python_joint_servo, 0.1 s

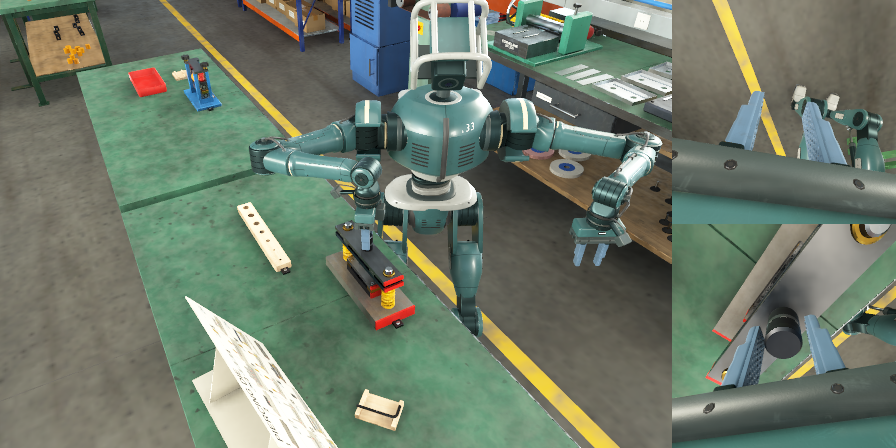R joints 96 59 -87 127 -82 95 166, 355 -213 178, 0 0 -100, -99 13 0, 41. L joints 83 74 -78 113 90 -95 -139, 400 349 150, 0 0 -100, 3 -100 0, 40. Torso joints 383. Base. Camera 1452 -199 1067, -79 -7 -61, -6 100 -4
right.servo_j([1.678, 1.026, -1.515, 2.215, -1.438, 1.652, 2.899])
right.gripper.move(0.041)
left.servo_j([1.446, 1.290, -1.360, 1.969, 1.577, -1.666, -2.432])
left.gripper.move(0.040)
torso.move(0.383)
base.move(0.000, 0.000, 0.000)

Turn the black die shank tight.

right.servo_j([1.667, 1.030, -1.505, 2.216, -1.442, 1.655, 2.730])
